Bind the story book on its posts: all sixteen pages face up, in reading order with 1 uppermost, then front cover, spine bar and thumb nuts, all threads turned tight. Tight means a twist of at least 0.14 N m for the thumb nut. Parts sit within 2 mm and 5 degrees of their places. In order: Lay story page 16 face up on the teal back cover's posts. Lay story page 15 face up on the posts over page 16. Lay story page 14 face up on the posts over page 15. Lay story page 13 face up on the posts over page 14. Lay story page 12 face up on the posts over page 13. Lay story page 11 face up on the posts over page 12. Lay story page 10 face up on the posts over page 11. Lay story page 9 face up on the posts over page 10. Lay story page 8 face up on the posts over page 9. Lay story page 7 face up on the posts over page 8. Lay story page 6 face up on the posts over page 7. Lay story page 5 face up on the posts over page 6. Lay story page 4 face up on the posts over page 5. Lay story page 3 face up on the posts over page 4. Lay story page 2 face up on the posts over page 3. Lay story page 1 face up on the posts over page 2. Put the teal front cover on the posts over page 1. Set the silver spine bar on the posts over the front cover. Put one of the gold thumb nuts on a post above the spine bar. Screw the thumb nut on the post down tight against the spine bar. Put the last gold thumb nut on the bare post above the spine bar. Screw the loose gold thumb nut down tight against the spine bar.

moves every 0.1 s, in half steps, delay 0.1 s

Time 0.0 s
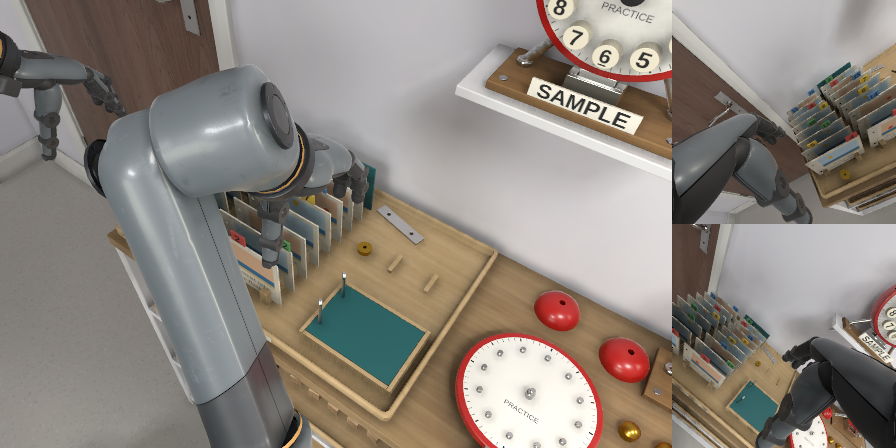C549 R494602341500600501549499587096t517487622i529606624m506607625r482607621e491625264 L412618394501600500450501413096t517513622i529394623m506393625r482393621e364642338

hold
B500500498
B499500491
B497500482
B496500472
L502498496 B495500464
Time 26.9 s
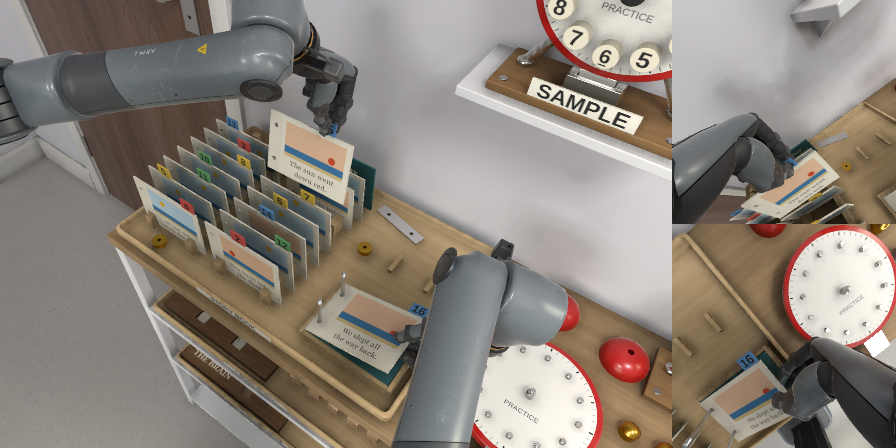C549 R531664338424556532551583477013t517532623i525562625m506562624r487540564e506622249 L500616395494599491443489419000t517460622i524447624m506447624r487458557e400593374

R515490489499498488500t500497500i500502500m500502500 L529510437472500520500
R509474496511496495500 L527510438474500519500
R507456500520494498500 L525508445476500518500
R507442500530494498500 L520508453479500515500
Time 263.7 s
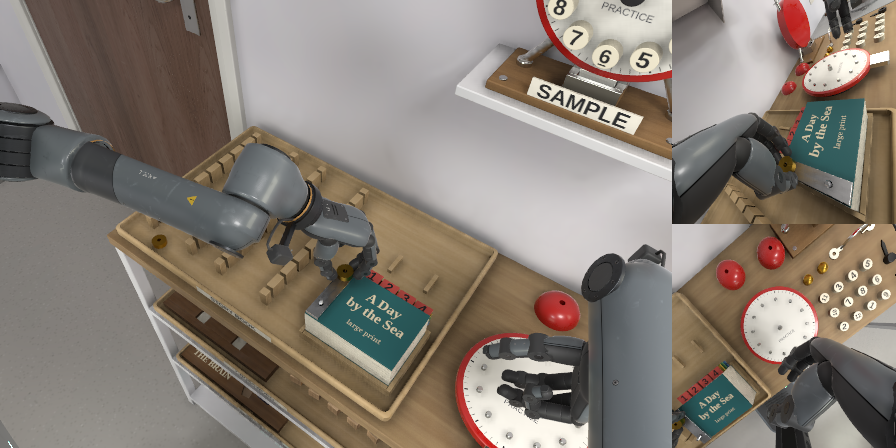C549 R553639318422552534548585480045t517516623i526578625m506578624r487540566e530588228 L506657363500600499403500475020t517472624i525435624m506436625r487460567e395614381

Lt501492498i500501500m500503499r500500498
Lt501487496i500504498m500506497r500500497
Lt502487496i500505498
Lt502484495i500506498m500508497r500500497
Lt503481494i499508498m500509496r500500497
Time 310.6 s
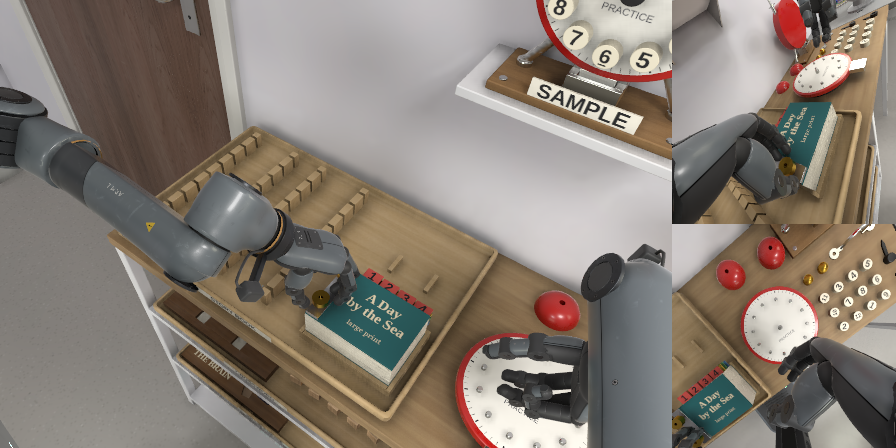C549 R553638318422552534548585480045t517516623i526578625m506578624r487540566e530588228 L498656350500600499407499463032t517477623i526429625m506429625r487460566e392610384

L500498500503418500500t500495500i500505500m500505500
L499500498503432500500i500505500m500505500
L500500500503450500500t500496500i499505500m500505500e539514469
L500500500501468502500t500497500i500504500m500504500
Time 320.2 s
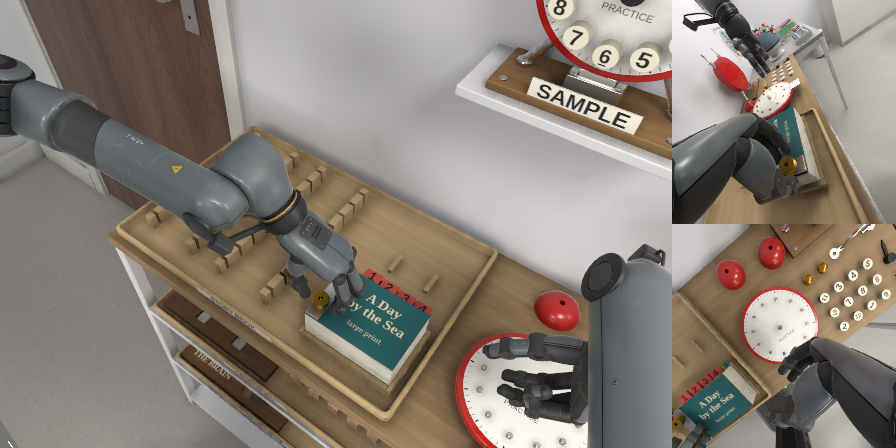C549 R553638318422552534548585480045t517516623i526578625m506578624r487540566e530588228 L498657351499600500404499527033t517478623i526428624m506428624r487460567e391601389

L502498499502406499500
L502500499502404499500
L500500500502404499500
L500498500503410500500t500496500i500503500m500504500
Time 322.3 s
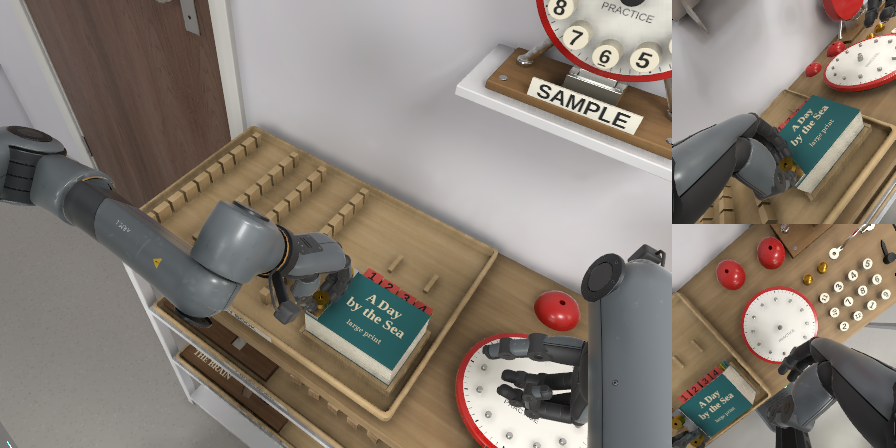C549 R553638318422552534548585480045t517516623i526578625m506578624r487540566e530588228 L498657350500600500417500444017t517470623i525437624m506437624r487460560e396618377

L501502502500604500500
L501502502499602498500r500499498
L501504502497596500500
L501504502498592501500
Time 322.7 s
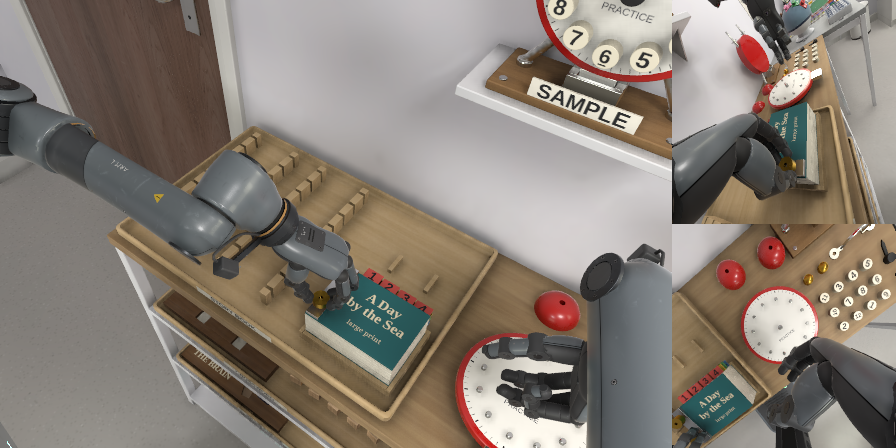C549 R553638318422552534548585480045t517516623i526578625m506578624r487540566e530588228 L498657350500600501402500518017t517470623i525436624m506437624r487459558e390605387

L503504500498592501500
L504504502498594501500
L503504500498598501500
L504504499498604501500
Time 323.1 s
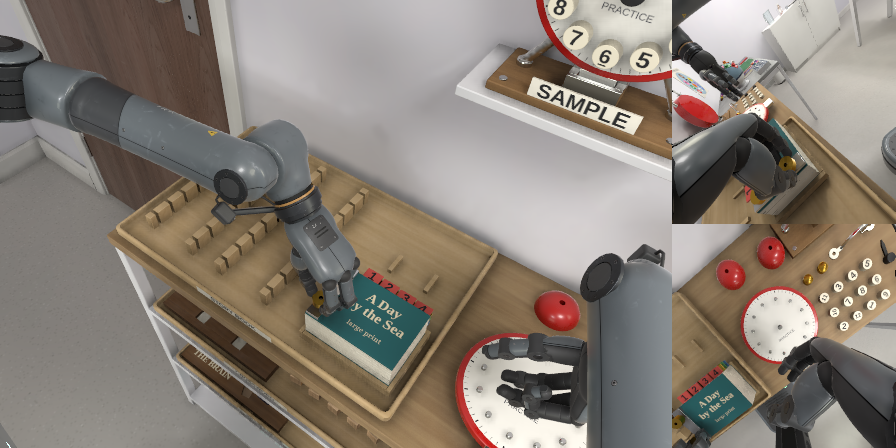C549 R553638318422552534548585480045t517516623i526578625m506578624r487540566e530588228 L498657351500600501443499582017t518470623i525436624m506438624r487458556e402595388

L504502499498608501500
L503502498498602501500
L503502498498588501500
L503502498500572503500t500491498i500504499m500503499r500499500
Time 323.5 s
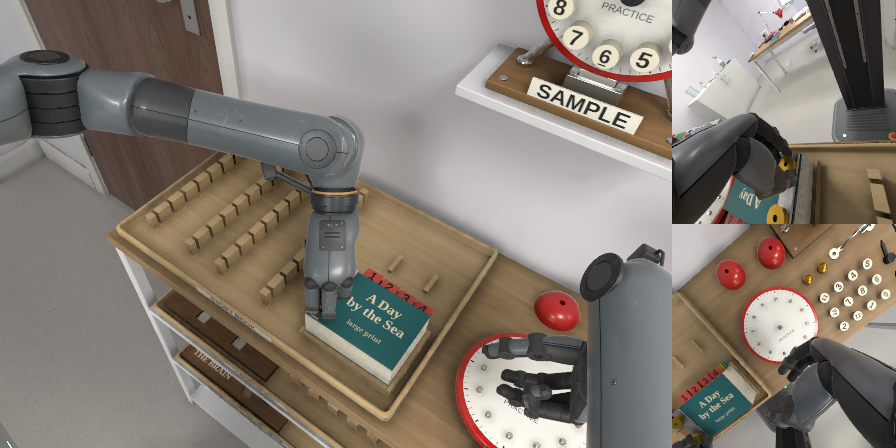C549 R553638318422552534548585480045t517516623i526578625m506578624r487540566e530588228 L498657351501600500508500600017t518470623i525436624m506438624r487458556e417595380

L503502498501552502500t500498500i500501500m500501500r500499500
L502502496500532500500t500501500i500499500m500499500r500501500
L500502497500516500500t499502500i500499500m500499500r500501500
L502502499501502502500t499502500i500498500m500498500e505492496
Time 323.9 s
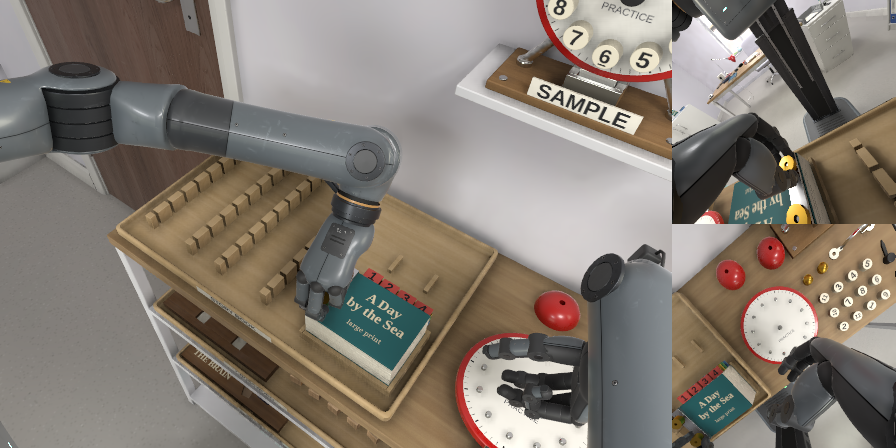C549 R553638318422552534548585480045t517516623i526578625m506578624r487540566e530588228 L498657351500600499546500589019t519471623i525434625m506437624r486457556e427594373

L502500499501488502500t499502500i500498500m500497500
L500500500500474500500t499505500i500495500m500494500r500500502
L497500500500454500500i501495500m500494500r500501505
L497500500500436500500i500497500m500495501r500500507
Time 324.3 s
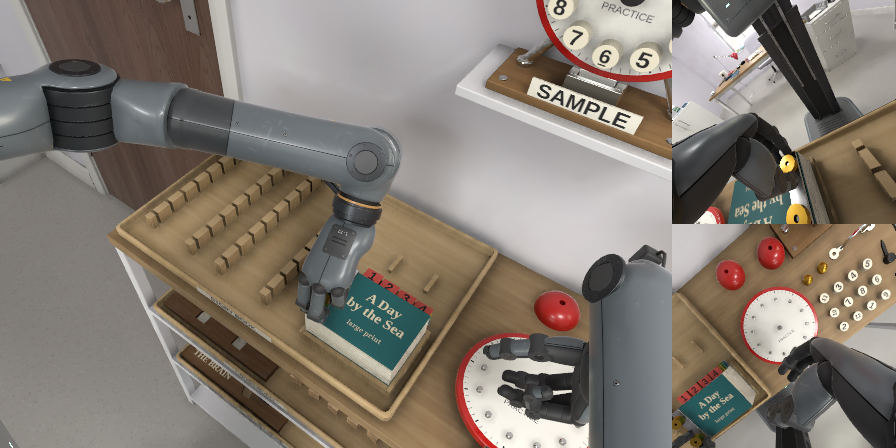C549 R554639318422552534548585480045t517516623i526578625m506578624r487540566e529588228 L499657351500600500535500594027t518475623i526430625m506432624r487458557e423594376

L498500501500420500500r500501506e425510547
L498500501502410499500t500501500r500501505
L497502500500404497500e410500545
L497500500499404498500r500500502
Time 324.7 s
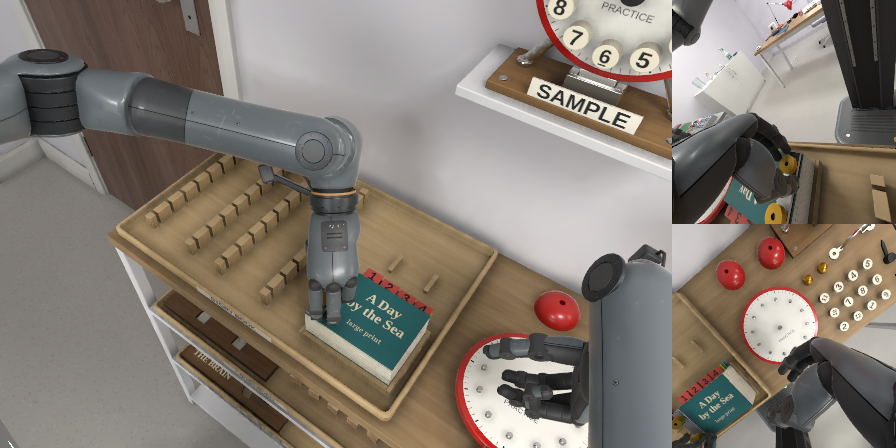C549 R554639318422552534548585480045t517516623i526578625m506578624r487540566e530588228 L498657351499600501483499599032t517477623i526428625m506429625r487460564e411596383

L498500501499408498500
L499502498499410498500r500500501e439512514
L500500497500410497500e446540500
L500498497502410499500t500499500i500502500m500503500
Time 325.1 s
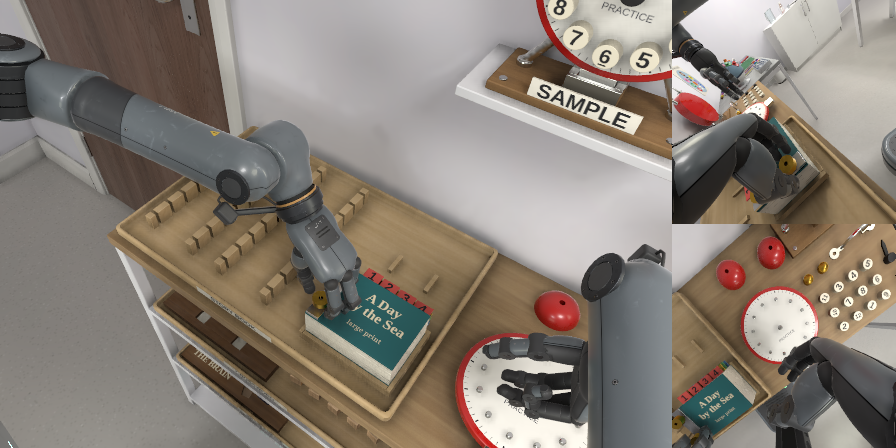C549 R553639318422552534548585480045t517516623i526578625m506578624r487540566e530588228 L498657351499600500423499563032t517477623i526428625m506429625r487460566e396596389

L500498500500418497500t500496500i500505500m500505500
L500500500500430497500m500505500
L500500500502448499500t500496500i500505500m500505500
L500500500502466499500t499497500i500505500m500504500
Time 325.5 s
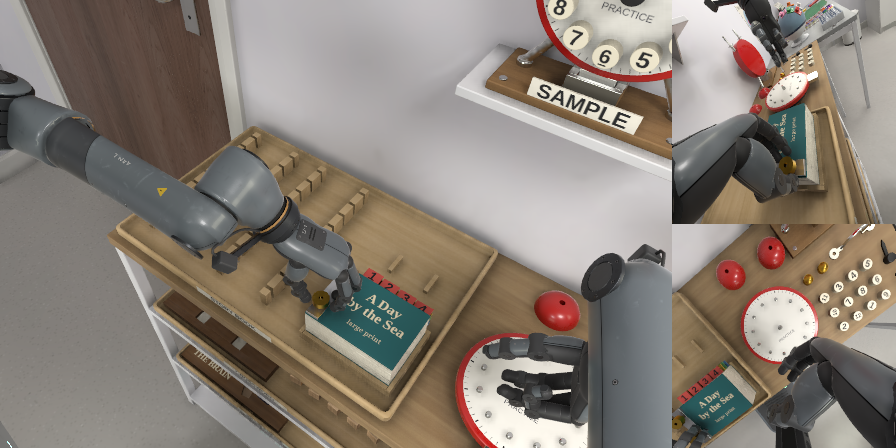C549 R553638318422552534548585480045t517516623i526578625m506578624r487540566e530588228 L498657351500600499400500508026t517475623i525432625m506433625r487460567e389607386

L502500499500482500500t500501500i500501500m500501500
Lt500497499i500501499m500501499r500500499
Lt501491498i500503499m500503498r500500497
Lt502485496i500506498m500506497
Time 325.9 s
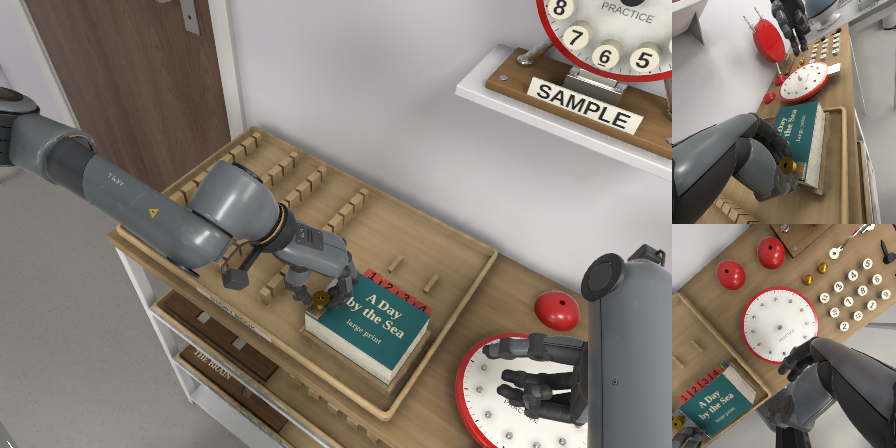C549 R553639318422552534548585480045t517516623i526578625m506578624r487540566e530588228 L498657351500600500400500491022t517474623i525436624m506436624r487460566e390610384

L500498500t502484496i500506499m500506498r500500497
Lt502480494i499508497m500507497r500500497
Lt502480494m500508497r500500497
Lt502479493i499510497m500509497r500500497
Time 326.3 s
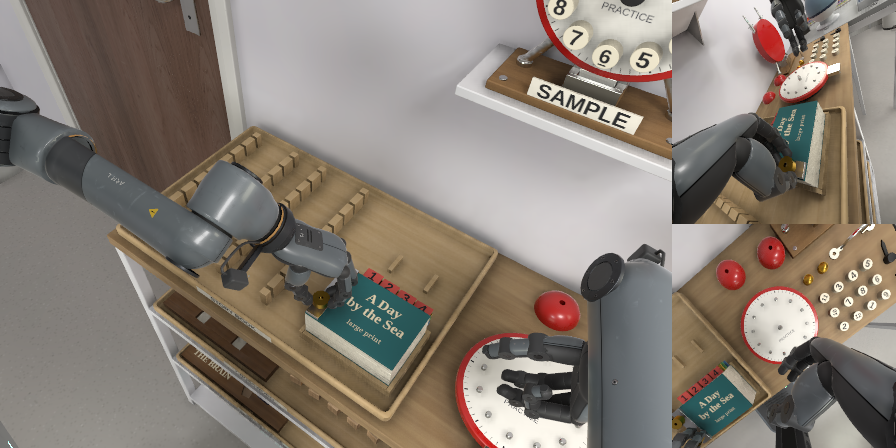C549 R553639318422552534548585480045t517516623i526578625m506578624r487540566e530588228 L498657351500600500400500492018t516471623i525437624m506438623r487460562e390610384

Lr500500497
L503496500500508500500t503479493
L503498500500516500500m500509496r500499498
L503498500500524500500
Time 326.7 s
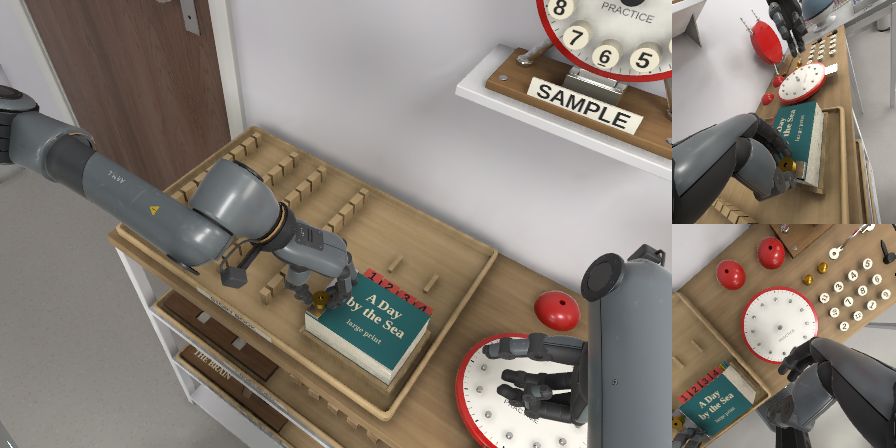C549 R553638318422552534548585480045t517516623i526578625m506578624r487540566e530588228 L498657351500600500400500496017t516471623i525437624m506439624r487460559e390610385

L502498499500530500500
L502498499500534500500t503478493i499510497m500507497r500499499
L502498499500536500500
L502498499500538500500
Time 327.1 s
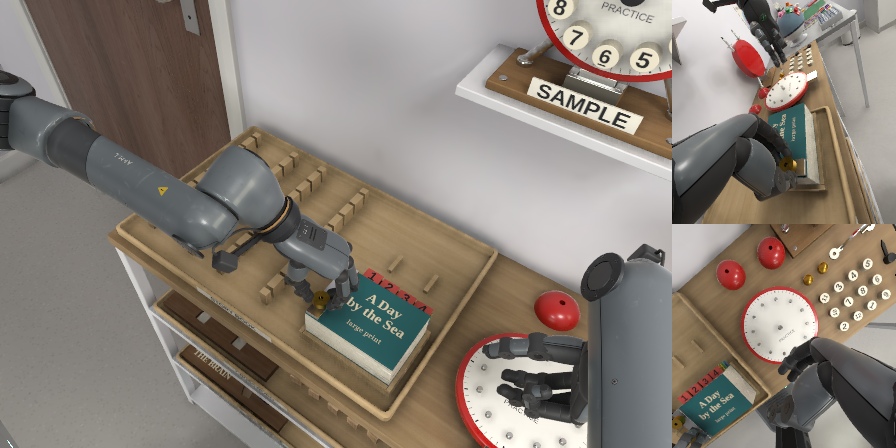C549 R553639318422552534548585480045t517516623i526578625m506578624r487540566e530588228 L498657351500600500402500518017t517471623i525437624m506439623r487458558e390605387

L502498499500538500500r500499499
L502500499500536500500
L500500500500536500500
L499500498500536500500
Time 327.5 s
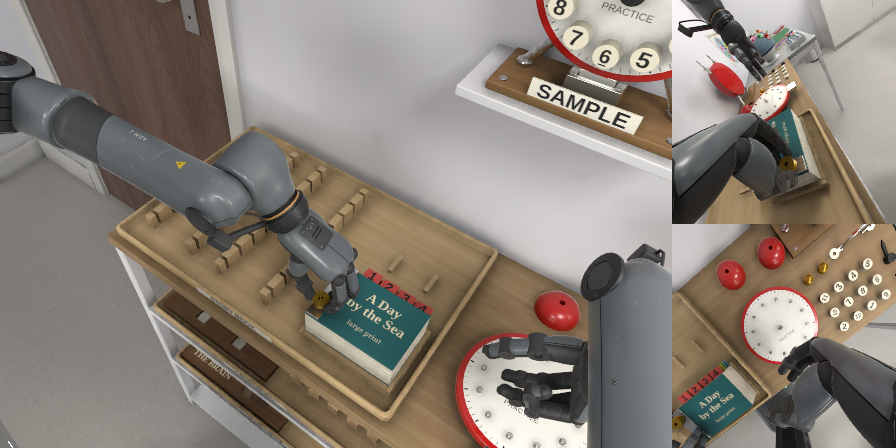C549 R553639318422552534548585480045t517516623i526578625m506578624r487540566e530588228 L498657351500600500410500544016t518471623i525437624m506440623r486457557e392600389

L500500497500536500500t500479493i499512496
L500500497500530500500e518484502
L500500497500522500500
L500500497498512501500
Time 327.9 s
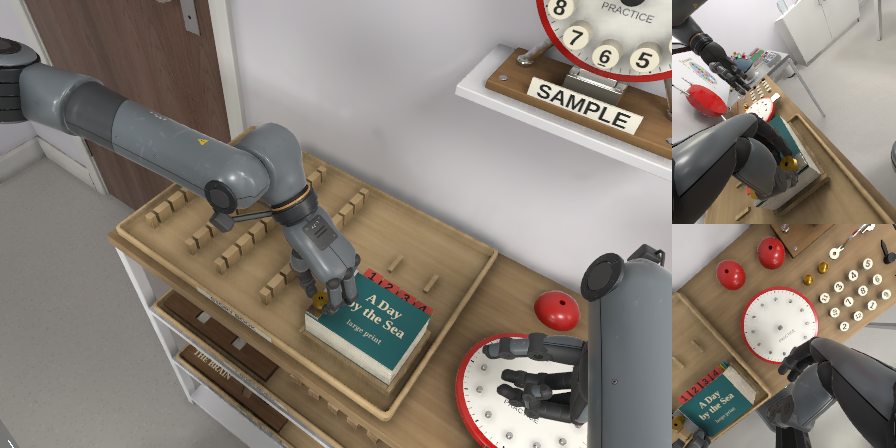C549 R553639318422552534548585480045t517516623i526578625m506578624r487540566e530588228 L498657351500600500424500565015t519471623i525436624m506441623r486457557e396596389

hold
L498500497500502500500
hold
Lt498480493m500504498
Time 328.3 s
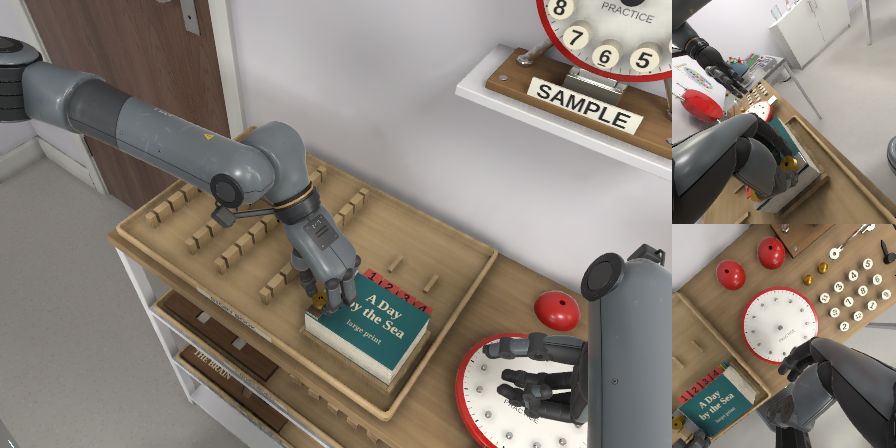C549 R553639318422552534548585480045t517516623i526578625m506578624r487540566e530588228 L498657351500600500425500567015t519470623i525436624m506441623r486457557e396596389

hold
hold
L499500498501506502500
L499500498501514502500
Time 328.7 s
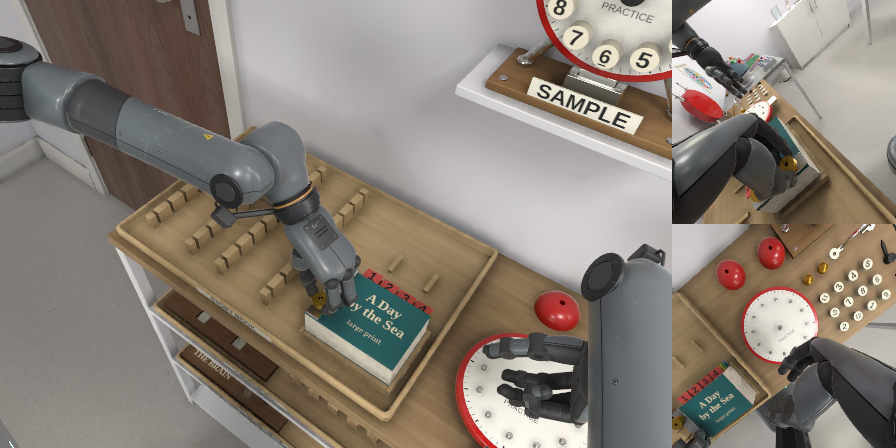C549 R553639318422552534548585480045t517516623i526578625m506578624r487540566e530588228 L498657351500600500426500567015t517470623i525436624m506441623r486457557e396596389

L500500497500522500500
L500500497500530500500
L499498498500532500500
L499498498500532500500
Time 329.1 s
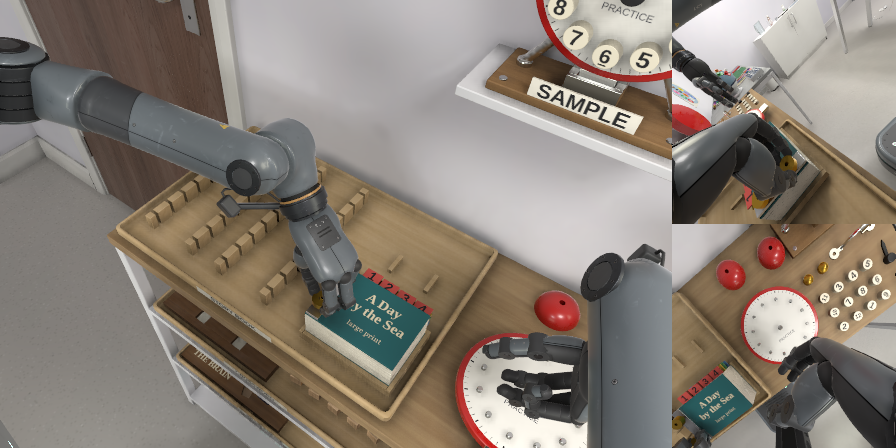C549 R553639318422552534548585480045t517516623i526578625m506578624r487540566e530588228 L498657351500600500439500579016t517470623i525435625m506441623r486457557e399596389

L500500497500528500500
L500498497500520500500
L500498497500512500500
hold
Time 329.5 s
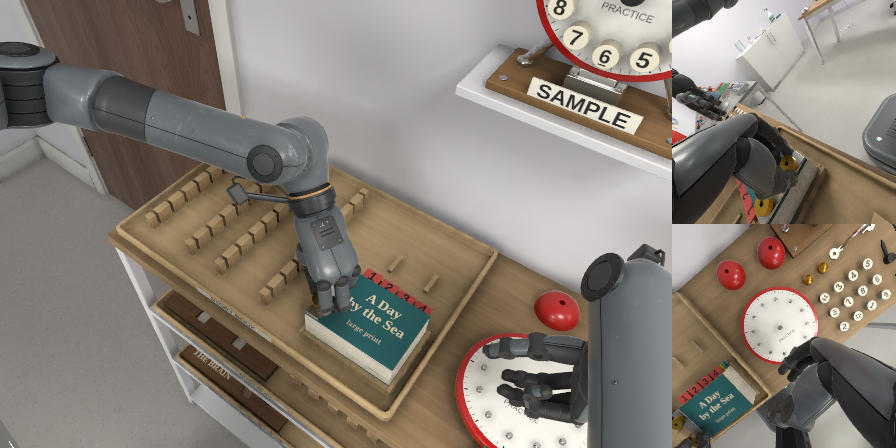C549 R553639318422552534548585480045t517516623i526578625m506578624r487540566e530588228 L498657351500600500453500588015t518470623i525435625m506442623r486457557e403596387

hold
L499498498500508500500t497480493i499514495m500503499
L499498498500516500500
L500498497501522502500
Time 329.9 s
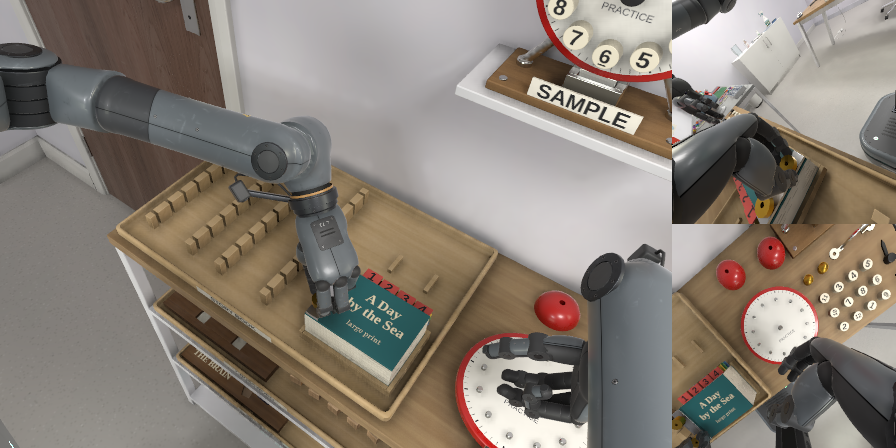C549 R553639318422552534548585480045t517516623i526578625m506578624r487540566e530588228 L498657351500600500459501591015t518470623i525435624m506441623r486457557e404596387

L500498497501528502500
L500498497500526500500
L499498498500518500500
L499498498500510500500
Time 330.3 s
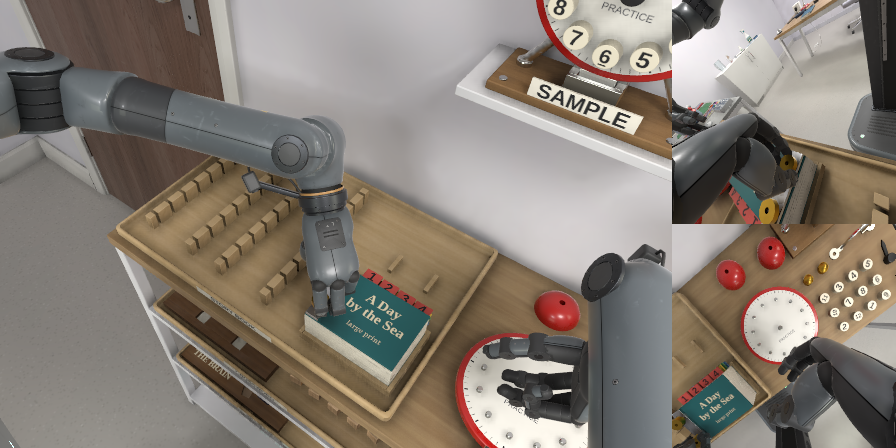C549 R554639318422552534548585480045t517516623i526578625m506578624r487540566e530588228 L498657351500600500473500596015t518470623i525435624m506442623r486457557e408596385

Lt500480494i499517495m500503500
hold
Lt504481494i499517495
Lt505480493i499518494m500504498
hold
Lt504484495i499514496m500503499
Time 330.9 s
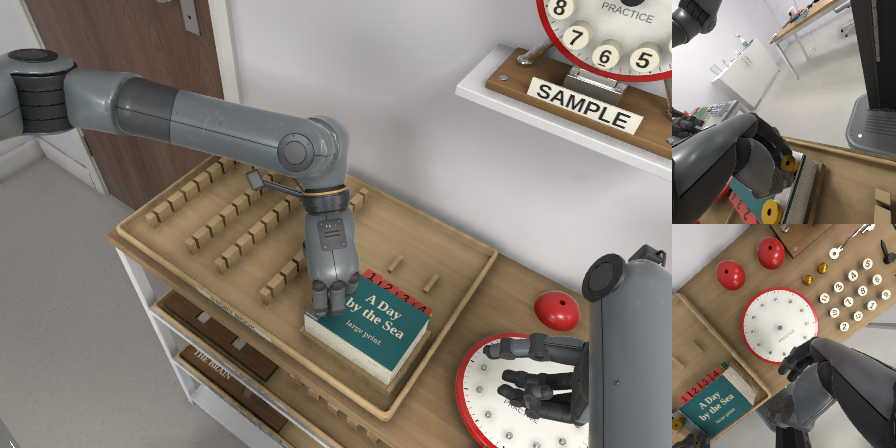C549 R554639318422552534548585480045t517516623i526578625m506578624r487540566e530588228 L499657351500600500477500597015t512470623i525434625m506443624r486457557e409596384

Lt501494499i500505499m500501500
Lt500501500i500499500m500499500
Li500499500m500498500
Lt500501500i500498500m500497500
Lt500502500i500498500m500497500
Lt501505500i501495500m500491501r500501502
Lt503509500i501494499m500485500r500501505
Lt504507500i500497499m500485500r500502506
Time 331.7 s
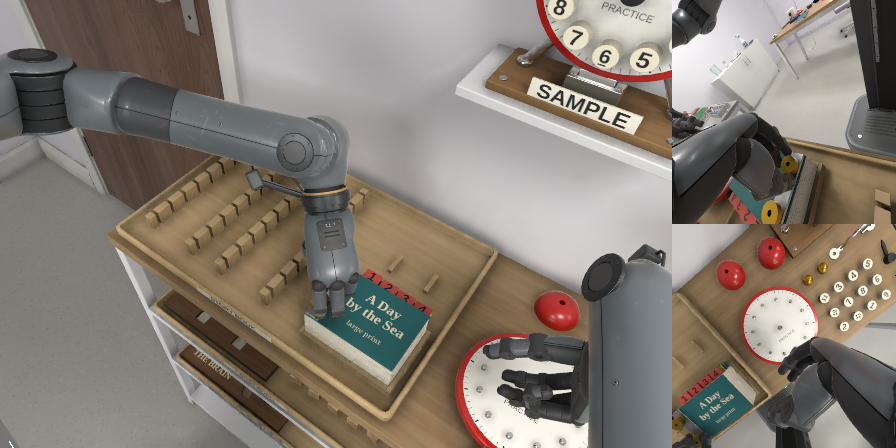C549 R554639318422552534548585480045t517516623i526578625m506578624r487540566e530588228 L498657350500600500477500597021t512472623i525432625m506439624r486458557e409596384

Lt503503500m500493500r500502506
L500498500t502502500i500499500r500501505
L500482500t501507501i501493501m500495501r500500504e501486504
L498462501t500512501i501487501m500489501e497476510
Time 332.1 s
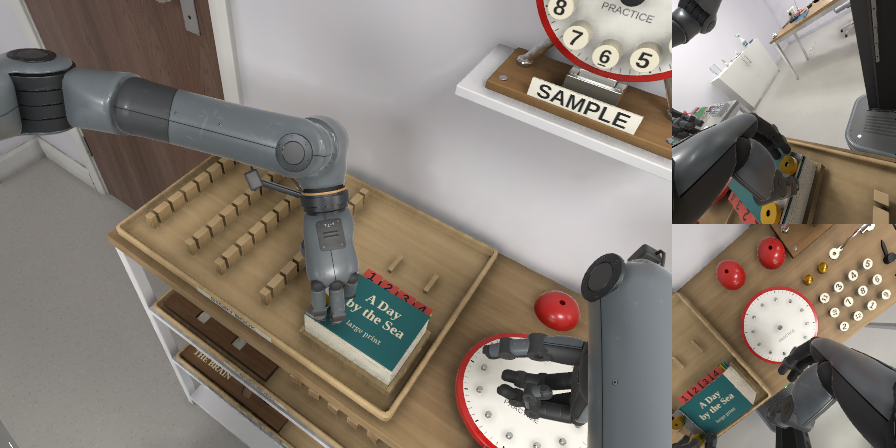C549 R553639318422552534548585480045t517516623i526578625m506578624r487540566e530588228 L498657350500600500476500597035t516479623i526428624m506426624r487460564e409596384

L488446504500496500500t500511500m500489500
L472436505500488500500t500507500m500493500
L448438510500480500500
L429446514500472500500i500499499
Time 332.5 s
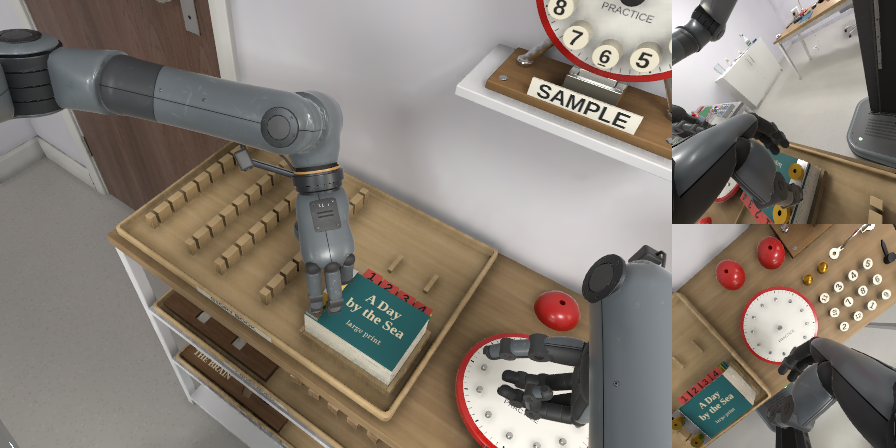C549 R554639318422552534548585480045t517516623i526578625m506578624r487540566e530588228 L495646351500600500472500596058t516490624i527416625m506416625r487460566e405591388

L420452516500468500500
L420456516498468501500e400464518
L431462513498474501500e411462510
L444470508498478501500
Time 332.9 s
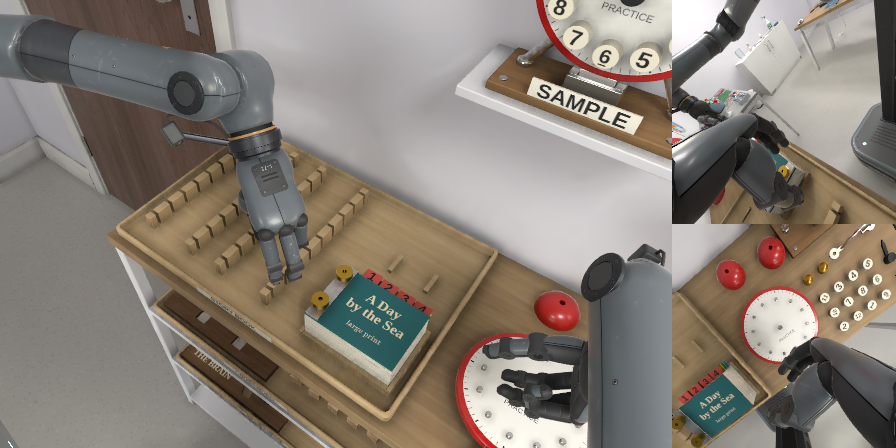C549 R553638318422552534548585480045t517516623i526578625m506578624r487540566e530588228 L479635355500600500451500587060t517491624i527415624m506415625r487460566e383584394

L459478508498484501500
L472484505500488500500
L485492503
hold
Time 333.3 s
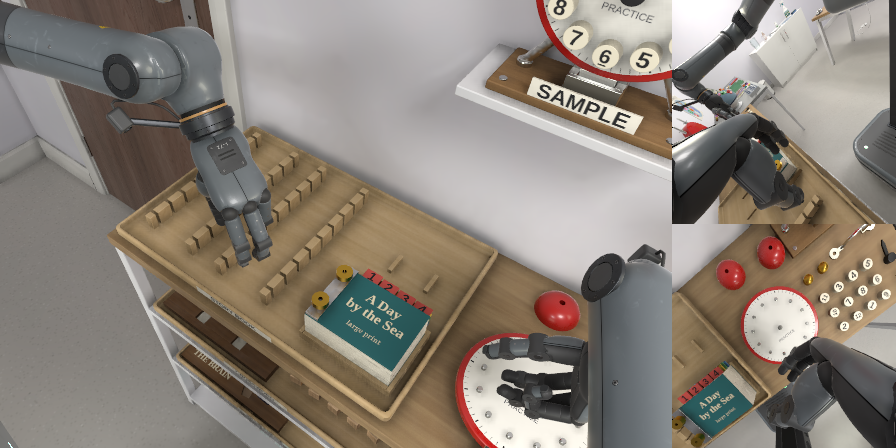C549 R553639318422552534548585480045t517516623i526578625m506578624r487540566e530588228 L469630356500600500440500580060t517491624i527415624m506415625r487460566e369579394

hold
hold
hold
hold
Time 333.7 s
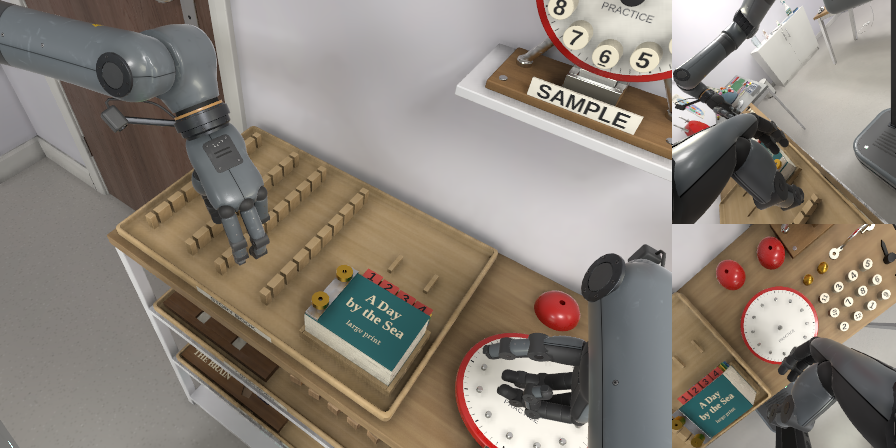C549 R554639318422552534548585480045t517516623i526578625m506578624r487540566e530588228 L469629356500600500439500580060t517491624i527415624m506415625r487460566e369579394

hold
hold
hold
hold
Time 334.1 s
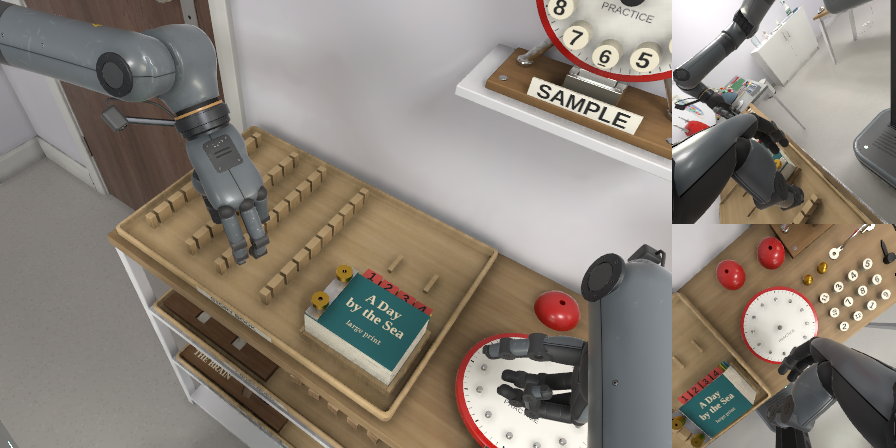C549 R553639318422552534548585480045t517516623i526578625m506578624r487540566e530588228 L469629356500600500439500580060t517491624i527415624m506415625r487460566e369579394

hold
hold
hold
hold
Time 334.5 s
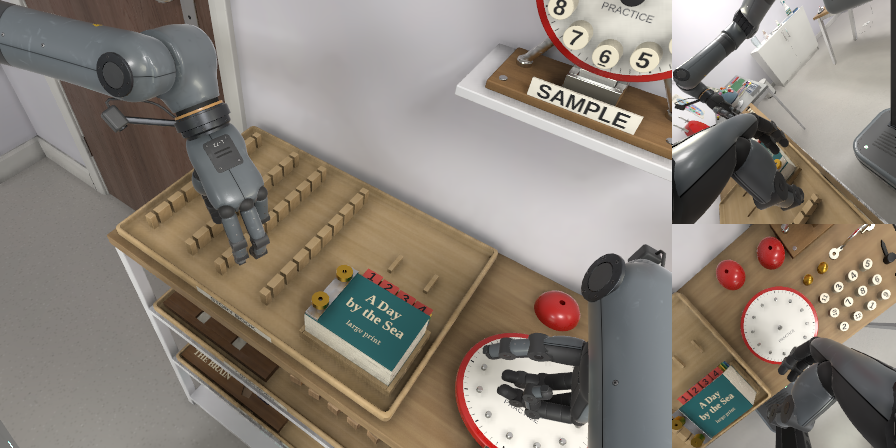C549 R553639318422552534548585480045t517516623i526578625m506578624r487540566e530588228 L469629356500600500439500580060t517491624i527415624m506415625r487460566e369579394

done
